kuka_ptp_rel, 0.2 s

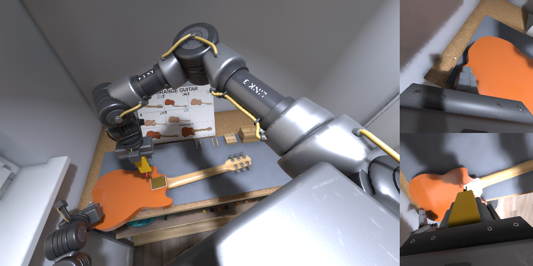R joints 99 -2 -113 90 -67 9 20, 498 -9 220, 1 -1 -100, -32 -95 1, 42. L joints -7 5 -7 114 3 -62 4, 506 238 75, 71 -3 -70, -4 -100 0, 0. Torso joints 854. Base. Camera 117 -39 747, 58 -32 -75, -49 -87 0

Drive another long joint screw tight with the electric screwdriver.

R: GRIP(31.7)
L: PTP_REL {A1 0.00, A2 0.00, A3 -0.02, A4 0.02, A5 0.05, A6 -0.01, A7 -0.03}
